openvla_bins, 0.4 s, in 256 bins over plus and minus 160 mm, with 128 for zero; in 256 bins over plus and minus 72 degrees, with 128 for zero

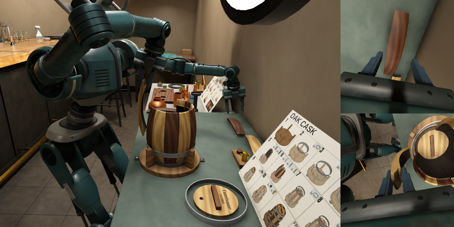R -99 -104 884, -30 88 36, 95 30 5, 20. L 349 -19 1279, 17 92 36, 99 -16 -5, 66. Base. Camera 531, 4 -93 -36

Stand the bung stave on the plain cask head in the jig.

129 131 122 128 124 126 1 128 128 128 128 128 128 154 128 128 128
